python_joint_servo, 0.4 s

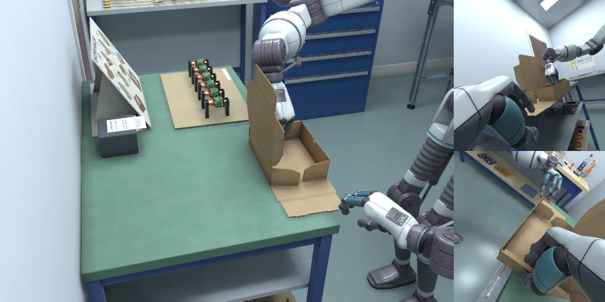R joints 70 34 -72 95 77 -71 -37, 637 -44 915, 4 -24 -97, -1 97 -24, 3, tips 25 39 153, 33 63 151, 9 63 151. L joints 12 28 15 87 106 -78 -63, 568 344 893, 16 -71 -69, -55 51 -66, 30, tips 21 -33 153, 34 -83 154, 9 -83 155. Torso joints 553. Base. Camera 1107 1102 1656, -22 -81 -55, -96 26 0
right.servo_j([1.217, 0.596, -1.261, 1.652, 1.340, -1.248, -0.643])
right.gripper.move(0.003)
right.move_thumb(0.025, 0.039, 0.153)
right.move_index(0.033, 0.063, 0.151)
right.move_middle(0.009, 0.063, 0.151)
left.servo_j([0.210, 0.489, 0.258, 1.521, 1.856, -1.359, -1.108])
left.gripper.move(0.030)
left.move_thumb(0.021, -0.033, 0.153)
left.move_index(0.034, -0.083, 0.154)
left.move_middle(0.009, -0.083, 0.155)
torso.move(0.553)
base.move(0.000, 0.000, 0.000)

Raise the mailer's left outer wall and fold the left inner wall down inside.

right.servo_j([1.213, 0.591, -1.270, 1.640, 1.333, -1.246, -0.652])
right.gripper.move(0.000)
right.move_thumb(0.025, 0.073, 0.139)
right.move_index(0.031, 0.053, 0.147)
right.move_middle(0.008, 0.054, 0.147)
left.servo_j([0.215, 0.489, 0.257, 1.516, 1.856, -1.357, -1.104])
torso.move(0.552)
